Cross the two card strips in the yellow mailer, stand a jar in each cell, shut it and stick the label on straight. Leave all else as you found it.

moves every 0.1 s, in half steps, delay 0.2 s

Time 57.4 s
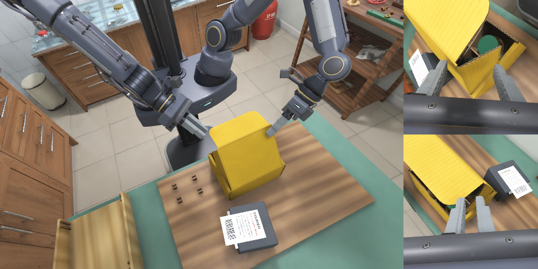C555 R486621336570561464477473407014e397526376 L537634343441576474543557570065e558543420

R523488523500478510500
R547492533500478510500
R566496542500478510500
R577504543500482510500
R576508542500486507500
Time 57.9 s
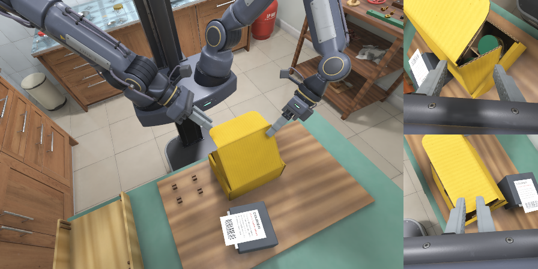C555 R492618342569570480501471404014e394528372 L537634343441576474543557570065e558543420

R568506538501490504500e576494500
R548504527500492503500e557494508
R526500516e532496504
Re509500499
R497498502
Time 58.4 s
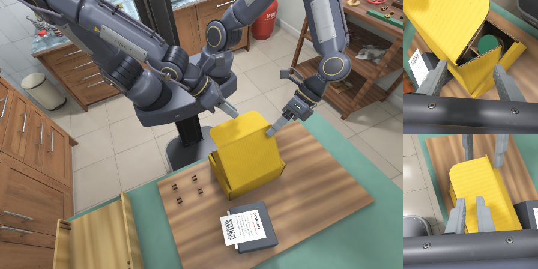C555 R511620351566574488515472405014e412527370 L537634343441576474543557570065e558543420

hold
R498500504500500500486
R498504501 L497498502
R498508501 L495498503500498500500
R498516501 L496498505
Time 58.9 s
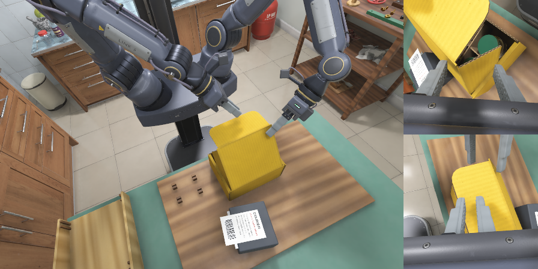C555 R512620352566574489515472405014e413526370 L537634343441576474543557570065e558543420

R498522501 L497500507502498499500
R498528501 L497502507
R498534501 L496504505500498500500
R500538503 L496506505
R498540504500502500500 L496508505
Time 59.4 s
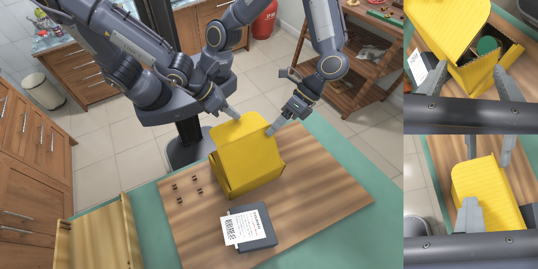C555 R512626352566574489515472405000e418527369 L537635343442577473542557571065e558542420

R497540502 L498512504
R497540500 L498514504
R499540498 L498514504
R500538497 L495516503
R501538494 L495518503
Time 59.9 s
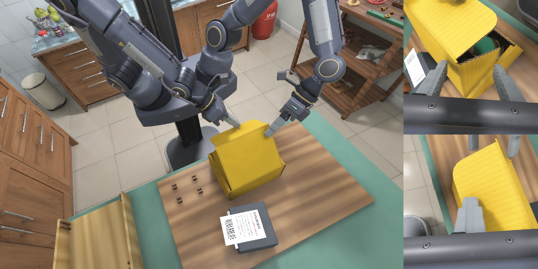C555 R512637352566574488514472405000e427529367 L536638344441576473541557571064e559543420

R503534490 L497518502
R504532488 L498520501
R504528488 L498522501
R501524492 L498524501
R501518494 L498522501499502498500
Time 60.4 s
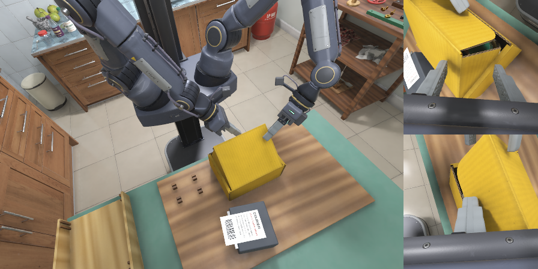C555 R513646350566574488515472405000e436534362 L536643345442576473541557571064e561545418

R500512497 L498518501
R499504498 L498512501
hold
L498504501
hold
